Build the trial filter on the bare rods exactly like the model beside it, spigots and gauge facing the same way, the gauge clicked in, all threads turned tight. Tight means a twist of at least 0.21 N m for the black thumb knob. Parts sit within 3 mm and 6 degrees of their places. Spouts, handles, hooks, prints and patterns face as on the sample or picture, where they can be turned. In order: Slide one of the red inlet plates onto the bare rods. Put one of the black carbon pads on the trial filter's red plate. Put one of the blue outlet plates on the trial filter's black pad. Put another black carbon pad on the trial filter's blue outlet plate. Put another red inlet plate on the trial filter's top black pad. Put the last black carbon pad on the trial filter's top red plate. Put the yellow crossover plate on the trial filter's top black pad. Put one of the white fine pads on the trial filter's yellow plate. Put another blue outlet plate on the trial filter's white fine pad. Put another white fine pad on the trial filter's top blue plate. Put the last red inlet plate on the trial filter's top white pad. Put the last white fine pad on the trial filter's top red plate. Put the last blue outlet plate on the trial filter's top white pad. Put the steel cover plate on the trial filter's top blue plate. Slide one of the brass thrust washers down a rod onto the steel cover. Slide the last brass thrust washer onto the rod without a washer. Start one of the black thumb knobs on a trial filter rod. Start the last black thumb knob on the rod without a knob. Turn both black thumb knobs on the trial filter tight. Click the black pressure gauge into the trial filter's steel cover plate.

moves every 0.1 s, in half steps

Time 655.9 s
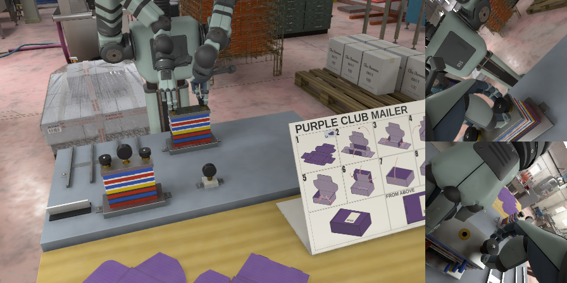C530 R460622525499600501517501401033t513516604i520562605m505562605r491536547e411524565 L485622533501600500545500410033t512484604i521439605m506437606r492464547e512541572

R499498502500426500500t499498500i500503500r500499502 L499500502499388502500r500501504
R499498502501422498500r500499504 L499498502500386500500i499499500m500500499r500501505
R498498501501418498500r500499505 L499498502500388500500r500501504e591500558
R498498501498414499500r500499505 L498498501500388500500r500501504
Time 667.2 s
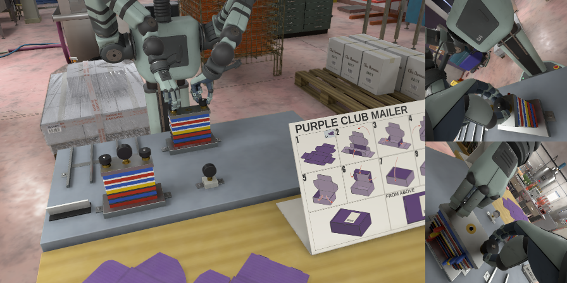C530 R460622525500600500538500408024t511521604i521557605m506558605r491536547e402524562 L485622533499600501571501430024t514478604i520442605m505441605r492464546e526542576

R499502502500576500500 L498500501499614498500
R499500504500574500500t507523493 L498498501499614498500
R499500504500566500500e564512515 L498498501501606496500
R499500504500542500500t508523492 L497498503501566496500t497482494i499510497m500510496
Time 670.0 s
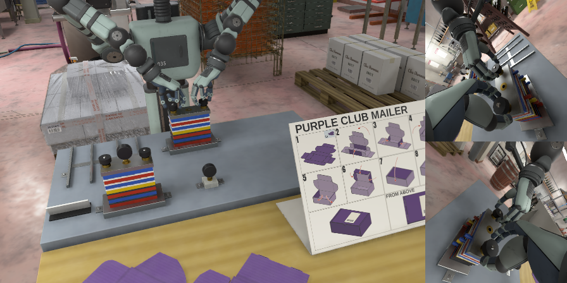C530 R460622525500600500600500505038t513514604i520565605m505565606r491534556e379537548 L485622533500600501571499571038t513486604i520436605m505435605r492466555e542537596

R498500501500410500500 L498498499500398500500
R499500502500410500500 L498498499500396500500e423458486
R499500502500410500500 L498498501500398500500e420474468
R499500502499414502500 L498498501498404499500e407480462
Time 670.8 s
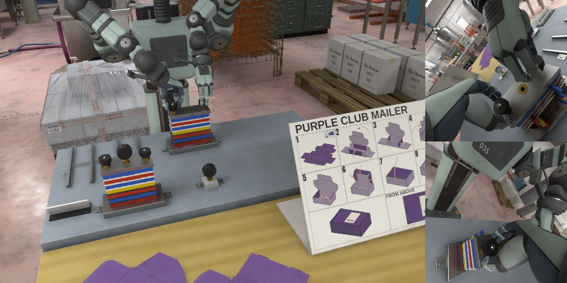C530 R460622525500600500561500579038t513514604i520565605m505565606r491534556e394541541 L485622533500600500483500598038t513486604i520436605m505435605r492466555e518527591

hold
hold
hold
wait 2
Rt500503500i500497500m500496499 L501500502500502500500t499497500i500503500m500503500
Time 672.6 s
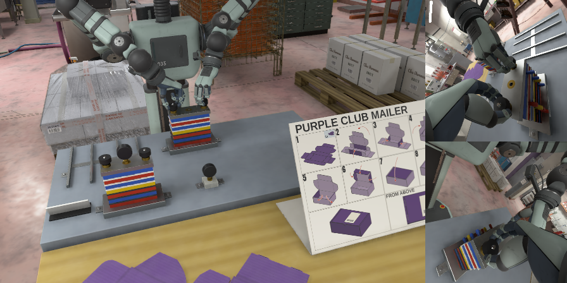C530 R460623525500600500585500553024t508521604i521557605m506558605r491534552e386540543 L485623533500600501550499586023t518479604i519442605m505443605r492466552e542537595

R500498500500538500500t508521494i498491498m499491497r500500498 L499500502500576500500r500500498
R500498500500524500500t510521494r500500498 L499500502498548499500t494480494r500500498
Rr500501498 L501500502498518499500
Rr500501498 Lt492480493m501508497r500499498
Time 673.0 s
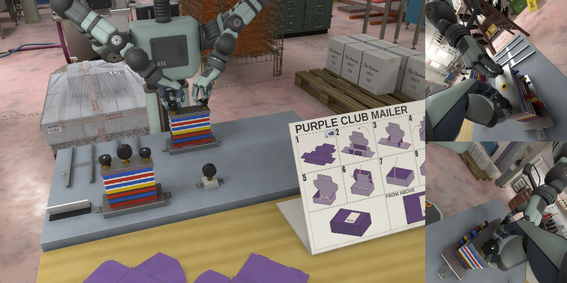C530 R460623525500600501593500537023t508522604i521557605m505558605r491534550e382540544 L485622533500600500578500563023t518478604i519442605m504444605r492466549e547542595

hold
R502498501498506499500t511524491i497488496m499489496r500501498 L499500502500506500500t491477491i499514496m501510496
R502498501498538499500t512532486i497484495m499485494 L499500504500530500500t493470486i499518494m500513494r500499499e505514489
R502498501500564500500t512533485i497483494 L501500504500550500500t493469486m500514494
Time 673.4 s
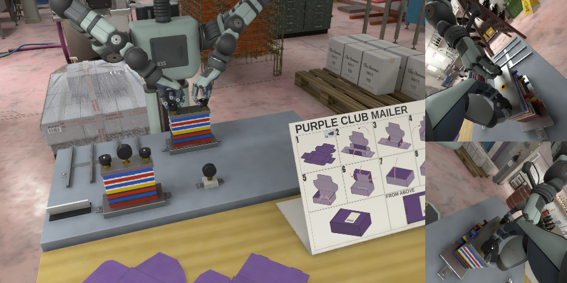C530 R460623525500600500596500527023t509522604i520557605m505558605r491535547e381540545 L485623533500600500583500556022t518478604i520442605m505444605r492465548e547543594

R499498502500548500500t512535484i497481493m500482493r500501499 L501498502500538500500t493469486i498518494
Lt492469486
Ri497480493
R501498502500502500500t513535483 Lt491469486
hold
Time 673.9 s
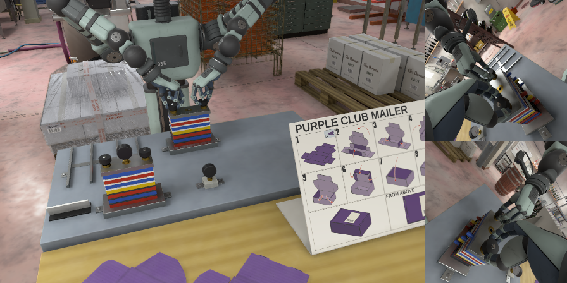C530 R460623525500600500600500506022t509522604i522556605m506557605r491536547e379538546 L485623533500600501591500542022t518477604i520442605m505443605r492464547e547544593

R499498502500508500500 L499500502500506500500
R501500502500536500500 L499500502500528500500
R501500502500562500500t514535483m498482492 L501498502500546500500t490469485
R499500502500546500500 L501498502500534500500
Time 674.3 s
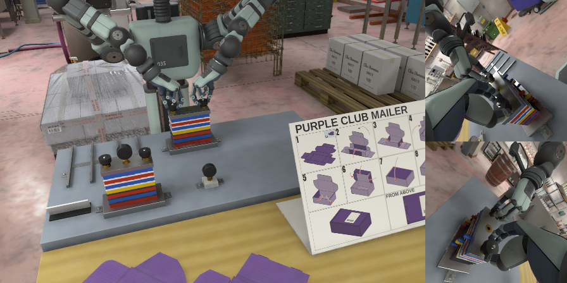C530 R460622525500600501598500482022t508522604i523555605m506557605r491536547e379536549 L485623533500600501597500525022t517477604i520442605m505443605r492464547e546544590

Rt516536482 L501500502500514500500
Lt489469486
hold
hold
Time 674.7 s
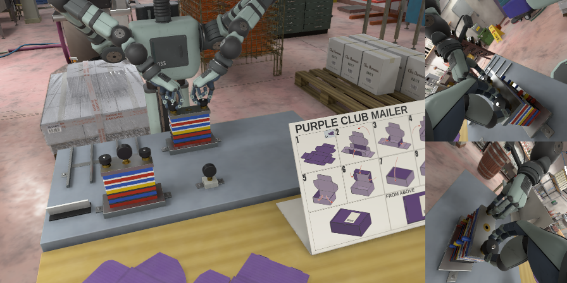C530 R460623525500600501597500476022t508522604i523555605m505557605r491536547e379536549 L485623533500600501598500520022t516477604i520442605m505443605r492464547e545544590

Rt517536482i494480492
hold
hold
R500500500t517536481i498480492
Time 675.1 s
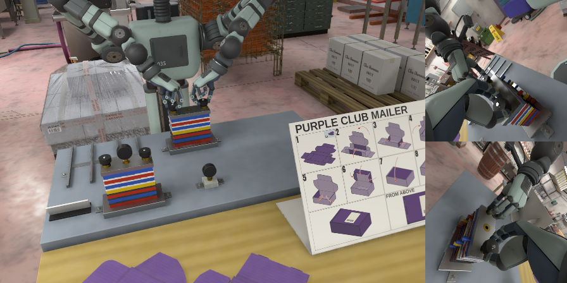C530 R460622525500600501597500476023t511521604i519557605m504557605r491536547e379536549 L485623533500600501598500520022t516477604i520442605m505443605r492464547e545544590

hold
R500500500500504500500
R501500502
R501500504500526500500 L501498502500518500500
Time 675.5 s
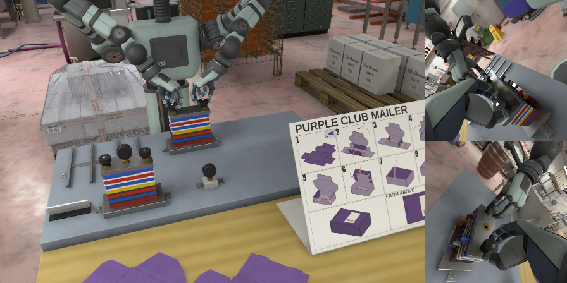C530 R460623524500600501597500475022t513522604i522557605m505556605r491536547e379536549 L485623533500600501598500520022t516478604i520442605m505443605r492464547e545544590

R501500504499566502500 L501500502500548500500
R501500502500568500500t513536482i495478492m500484493 L501500502500552500500
R503500503498538499500 L501498502498528499500t490469485i499517494
hold
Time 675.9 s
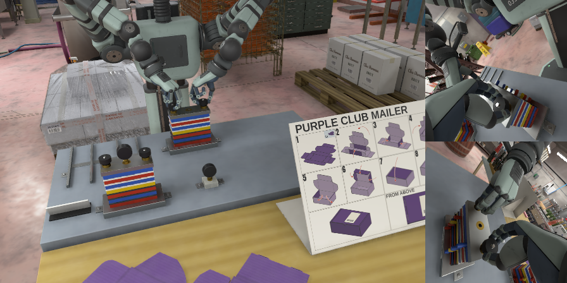C530 R460622524500600500581500442022t512521604i522556605m506556605r491536547e385530554 L485623533500600501600500493022t515478604i520443605m505443605r492464547e541544586

R501500502500504500500
hold
R501502502500526500500 L500498500500520500500
R501502502502566501500 L500498500500550500500
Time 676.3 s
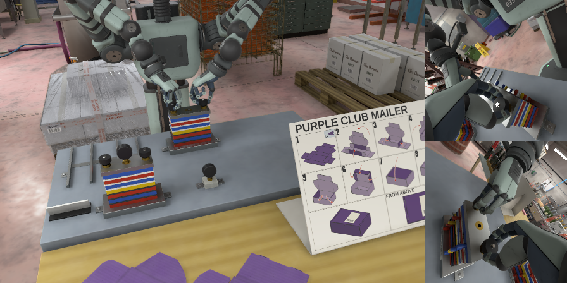C530 R460622525500600500577500436022t511522604i522556605m506557605r491536547e388529555 L485623533500600501599500488022t514478604i521443605m505442605r492464547e540544585

R501502502500570500500 L501498502500554500500
R500502500498540499500t519536482m498482492 L501498502500530500500
R498500499
L499498502
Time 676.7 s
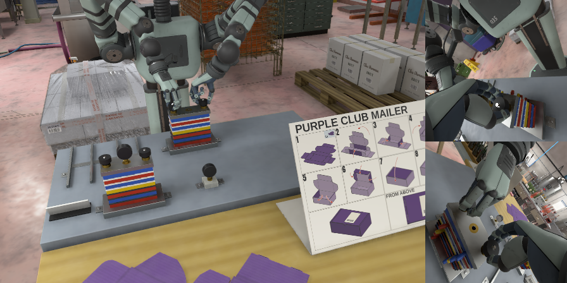C530 R460622525501600500554500416020t503522603i522553605m506557605r491536547e398525560 L485623533500600500594500465022t514477604i521443605m504442605r492464547e535544581

hold
R498500499499500502500t514520495i497490497m499490497 L499498502500522500500
R498500499499488502500t500501500i500500501m500499500 L499498502501554498500
R496500499500486500500t500499500i500501500m500501500 L499498502501558498500
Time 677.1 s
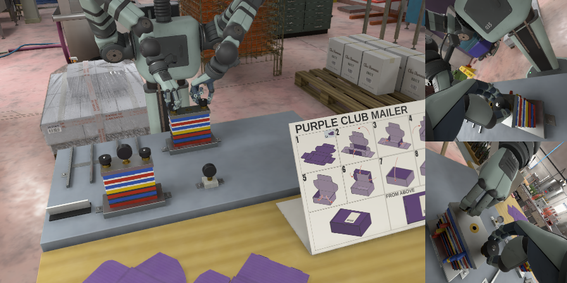C530 R460622525500600500559500419022t502521603i522553605m506558605r491536547e396526559 L485623533500600500587500450021t517477604i521442605m504443605r492464547e531543578

R496502499500494500500 L499498504500534500500
Rt501500500i500501500m500501500 L503498505500514500500
R498500501i499501500m500501500 L503498505t486470485i497517494
Rt501496500i499506500m500505500e496506493
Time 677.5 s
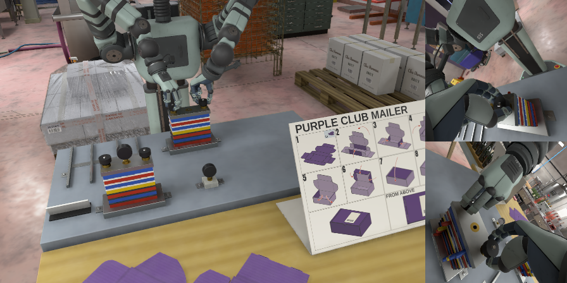C530 R460623525500600500561500421025t503520603i523555606m506559605r491536547e395526558 L485623533500600500580500439021t521477604i520442605m504444605r492464547e527543576

Rt506492500i499510499m500508500r500499504
Rt507493501i499511499m499507500
Rt507497501i498507500m499503500r500499504
Ri498501501m499500500r500499504
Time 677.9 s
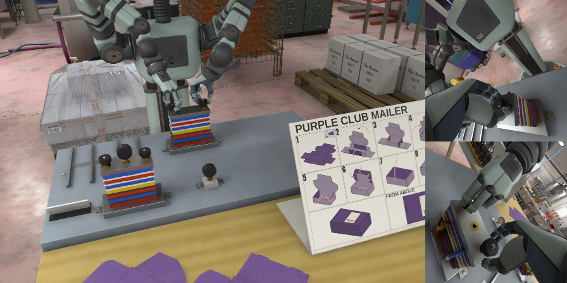C530 R460623524500600500561500421041t509513604i521566605m506567605r491535550e394527558 L485623533500600501579500439021t521476603i519442605m503444605r492464547e527543576

Rt503501500m500498500r500499504
R503498505i499498500r500499504
R502498507m500499500
hold
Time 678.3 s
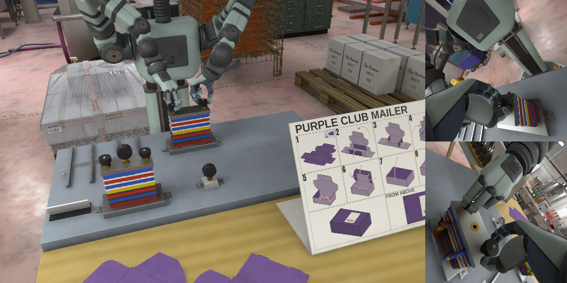C530 R460623525500600500561500421038t512514604i520565605m506565605r491534555e395526558 L485623533500600500579500439021t521476603i519442605m503444605r492464547e527543576

hold
R501498502
R501496502t500499500i500501500m500501500 L503498505500502500500t491475490i499514496m501511495
R501486502 L503498505500492500500t495492498i500505499m501504499
R501474502 L503498505500484500500t500501500i500499500m500499500
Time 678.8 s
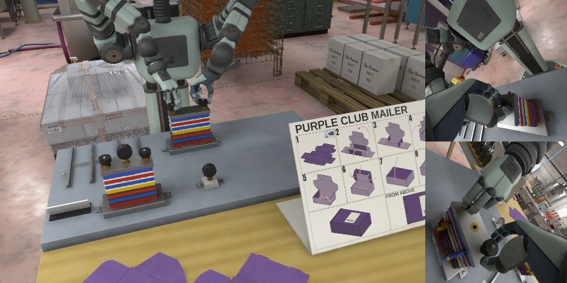C530 R460621525500600500561500421039t512513604i520565605m505565605r491534555e394526559 L485623532500600500581500442021t522476604i519441605m503444605r492464547e528543577

R504470501 L503498505501488498500
R506472495 Lt499501500m500499500
R512476479502504501500 L501498504i500499500
R522480461500508500500 Lt499503500i500498500m500497500
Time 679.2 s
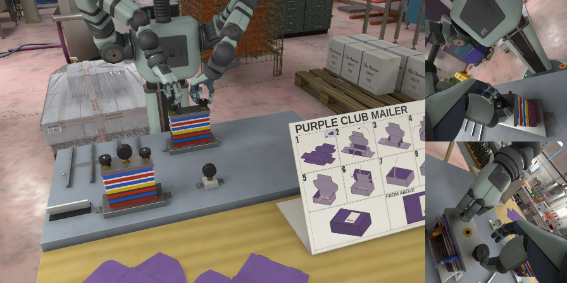C530 R461616522500600501560500420040t512513604i520565605m505566605r491534555e393525561 L485622533501600500585500447025t521479604i519439605m503442605r492464547e530543578

R526484453500510500500 L501496504t497508500i500494500m501493500r500501502
R527486452500510500500 L501490504t494509501m501491500r500501504
R527492450500512500500 L501472504t494506501i501496500m502494500r500502505
R528500448500512500500 L505456504500494500500t495502500i501500500m502498500r500501505
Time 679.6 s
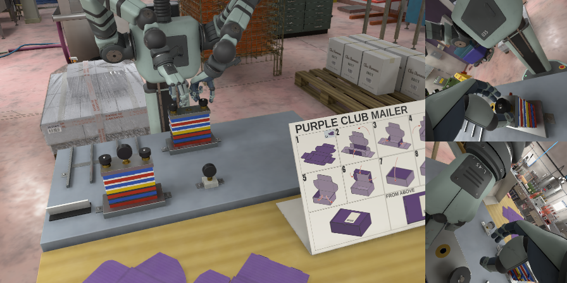C530 R467613511500600501553501415040t512513604i520565605m505566605r491534555e400527558 L485620533501600501584500446040t516487605i519434605m504434605r492466551e530542579

R528504448498510499500 L527460506500470500500t497500500r500501504
R527508450498510499500 L552472509500446500500t498500500r500500503e570500554
R528514454498510499500 L566482511499432502500
R527520456500510500500 L569490512498428499500t499500500
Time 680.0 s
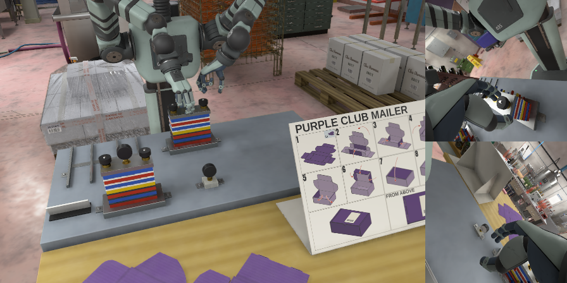C530 R474615499500600500546500411040t512513604i520565605m506566605r491534555e409531553 L495613534500600500598500479040t513487605i520435605m506434605r492466555e543541590

R523524457500508500500 L566498511498430499500
R519528456498508499500 L560500509500432500500
R519528458498508499500 L558502509500434500500
R518530459500508500500 L554504509500438500500
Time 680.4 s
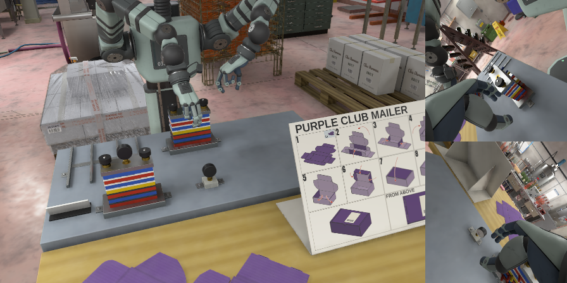C530 R479622489499600500540501409040t512513604i520565605m505566605r491534555e418538547 L510613536501600500595499532040t513487605i520435605m506434605r492466555e554543607

R519530464500508500500 L545504509500448500500
R519530464498508499500 L538502507499460498500
R516530461498508499500 L526500505499472498500
R515530463498508499500 L513500504500482500500
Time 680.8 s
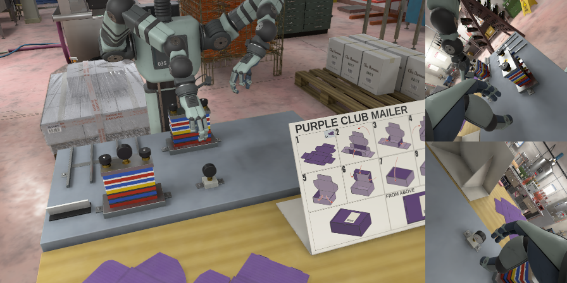C530 R484629481499600500535501406040t512513604i520565605m506566605r491534555e426547543 L519614537501600499579499561040t513487605i520435605m506434605r492466555e559546616

R516526467500508500500 L506500502500490500500
R515522471500506500500
R512520472498506499500
R509518476
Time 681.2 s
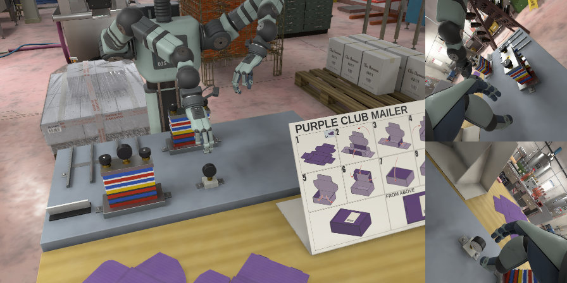C530 R487634473499600500530501405040t512513604i520565605m506566605r491534555e432556541 L520614537501600499576500564040t513487605i520435605m506434605r492466555e559546617

R508514481500504500500
R506510487
R503508490499502498500
R502506492499502498500
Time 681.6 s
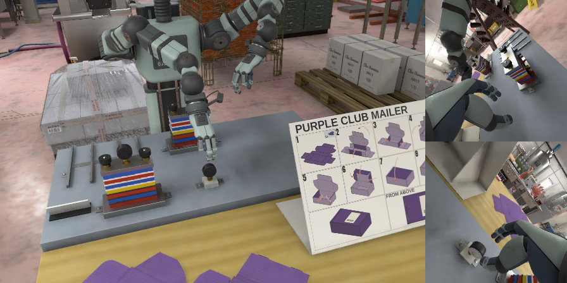C530 R490637470499600500528500404040t512513604i520565605m506566605r491534555e435562540 L520614537501600499577500564040t513487605i520435605m506434605r492466555e559546617

hold
hold
hold
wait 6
R494500500 L496496501
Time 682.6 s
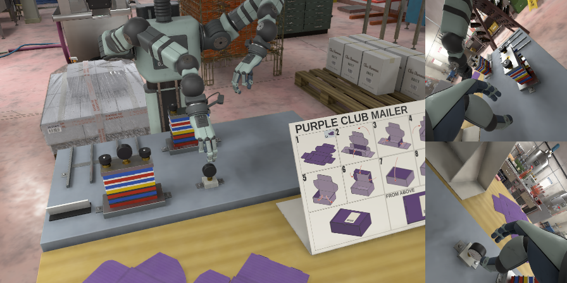C530 R490638469500600500527500404040t512513604i520565605m506566605r491534555e436563540 L520614537501600500577500564040t513487605i520435605m506434605r492466555e559546617

R492500498
hold
hold
R497502503m500499500 L497498503
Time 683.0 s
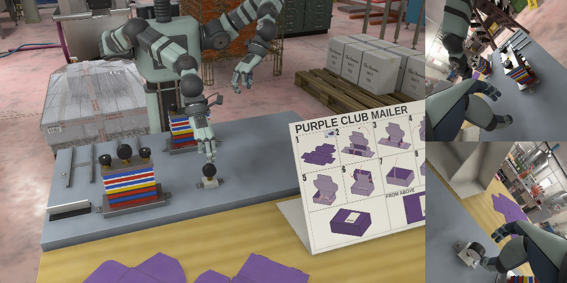C530 R489638468500600500527500404040t512513604i520565605m506566605r491534555e436563540 L519614537501600500577499564040t513487605i520435605m506434605r492466555e559546617

R497516503t500504500i500496500m500496500
R496534501t501505500i500498500m500497500
R496540499t502516497i500492499m500493498r500500498
R498538501t500501500i500498500m500498500r501500500
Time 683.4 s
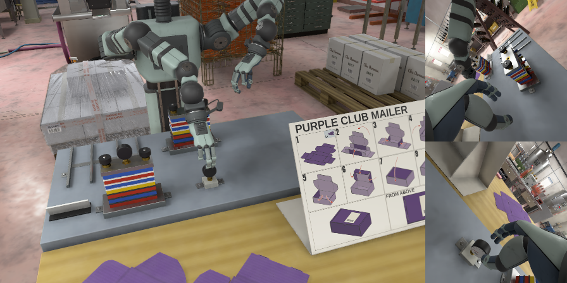C530 R489644468499600500527500404030t513519604i520562605m505562605r491534555e436567539 L519614537501600499577500564040t513487605i520435605m506434605r492466555e559546617

R499532504t500506499i500496499m500496499
R498526501t499494502i500502501m500502501r500500501
R498514501t500496501
R498506501
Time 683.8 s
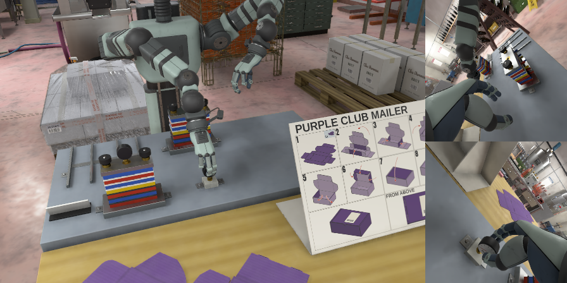C530 R489650468500600500527500404029t513519605i520561606m505561605r492534555e437570538 L519614537501600500577500564040t513487605i520435605m506434605r492466555e559546617

Rt500498500
hold
hold
Rt500504500i500495500m500496500
Rt500505500i500493500m500493500
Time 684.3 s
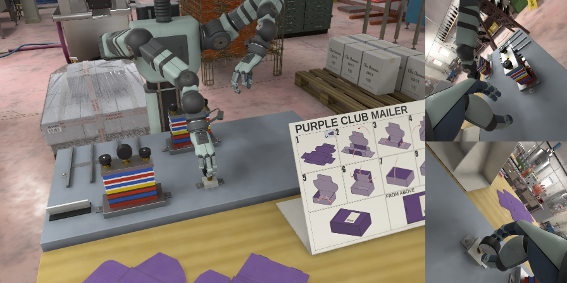C530 R489651468500600500527500404028t513519605i520559606m505560605r492534555e437571538 L519614537501600500577500564040t513487605i520435605m506434605r492466555e559546617

Rt500505500i500493500m500495500
Rt500505500i500493500m500495500
Rt500504500m500495500
Rt500504500i500497499
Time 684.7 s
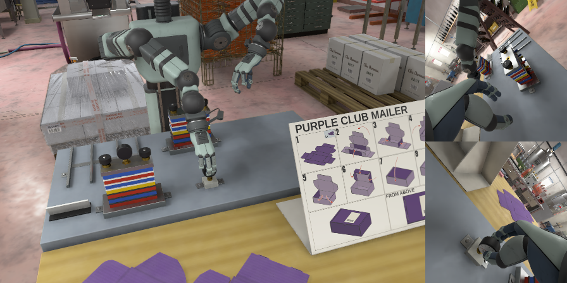C530 R489651468500600500527500404016t513524605i520552606m506553606r492534555e437571538 L519614537501600500577500564040t513487605i520435605m506434605r492466555e559546617

Rt500507498i499494498m500497498
Rt502522491i498487495m499491495r500500498
Rt504531485i497483493m499486493
Rt504528487i498484494m499488494r500500497
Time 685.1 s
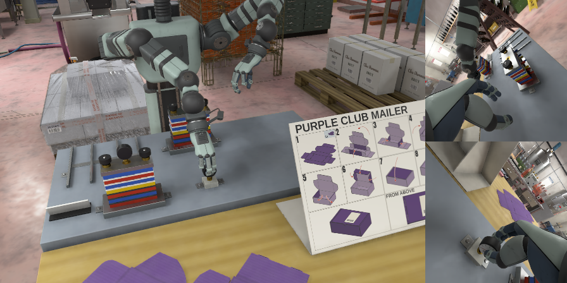C530 R489651468500600500527500404012t513527604i519551605m505552604r492534554e437571538 L519614537501600500577499564040t513487605i520435605m506434605r492466555e559546617

Ri498483493m499487494
Rt503526488r500500498
Rt503523490i496486494m500489495r500500498
Rt503520492i496488495m500491496r500500498
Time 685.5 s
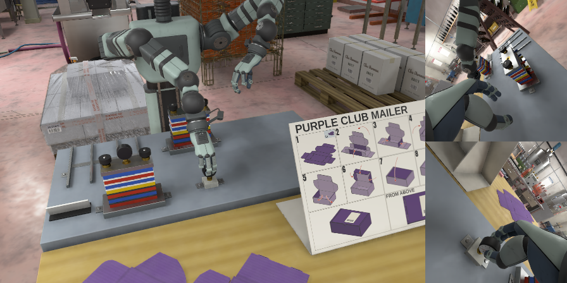C530 R489651468500600500527500404013t512526604i520551605m505552604r492534551e437571538 L519614537501600500577499564040t513487605i520435605m506434605r492466555e559546617

Rt503517494i497489496m500492497r500500498
Rt502516495i499490497m499493498r500500498
R497486503t502515495r500501498
R497464503i498491497m499494497r500501498
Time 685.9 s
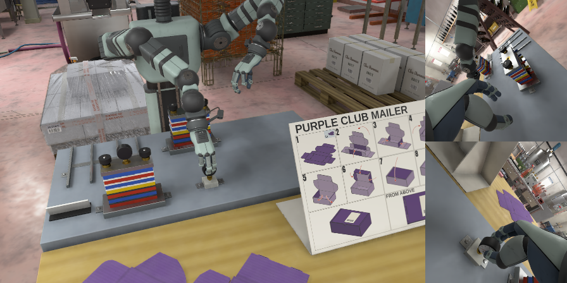C530 R489649468500600500527500404013t512525604i521551606m505552605r492535548e437570538 L519614537501600500577499564040t513487605i520435605m506434605r492466555e559546617

R495442511t502514496m500495497
R492426521t502513496i498492497r500501499
R487418538t503517495i498490497m500493498
R481418559t503520493i498489496m500492497r500501499
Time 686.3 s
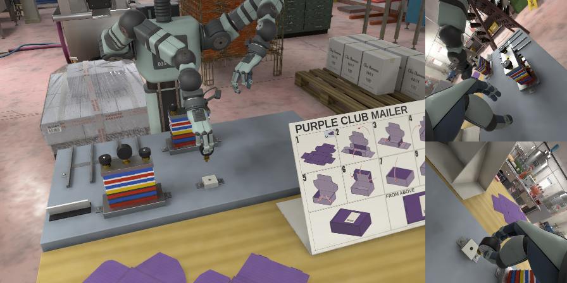C530 R487633474500600500527500404013t513525604i519551606m505552605r492536547e433557541 L519614537501600500577500564040t513487605i520435605m506434605r492466555e559546617

R477420570t503522492i498488496m499491497e461422528
R476422574t503520492m499492496
R476424576502500501500t503519494i499488496m499492497
R475428578t502517494i499489496m500493497
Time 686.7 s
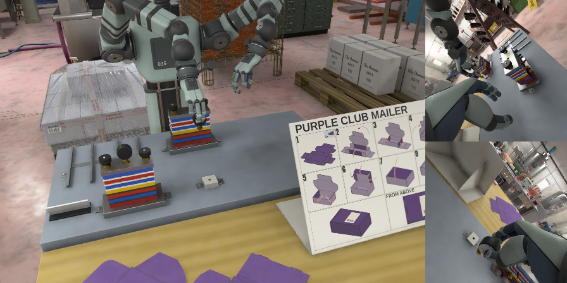C530 R483616491500600500527500404013t513526604i520551606m505552605r492536547e424539549 L519614537501600500577499564040t513487605i520435605m506434605r492466555e559546617

R473444586t502516494m500494497
R470470595t502514496i498491497m500495498
R468492601t501512496
R468506601t502513496
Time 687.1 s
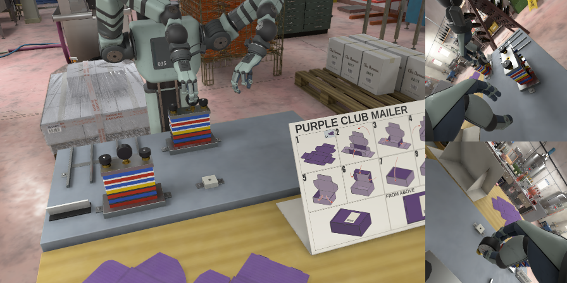C530 R477610512500600500527500404014t513525604i519551606m505552605r492536547e415528559 L519614537501600500577500564040t513487605i520435605m506434605r492466555e559546617

R471512592
R475512580t502515496i499491497
R481512557t502516495i499490497m500494498
R490516533
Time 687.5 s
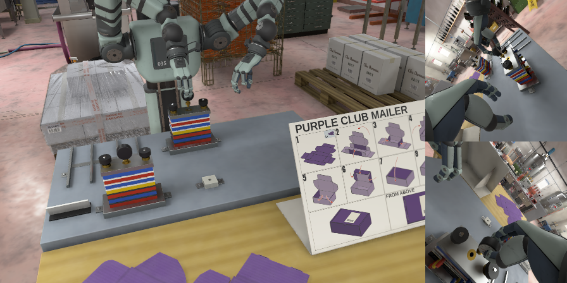C530 R472613527500600500527500404014t513525604i520551606m506552605r492536547e412524566 L519614537501600499577500564040t513487605i520435605m506434605r492466555e559546617

R496514515
R496506505t502514496i498491497m499495498
Rt501513496i499492497
R497498503t501511497m499496498
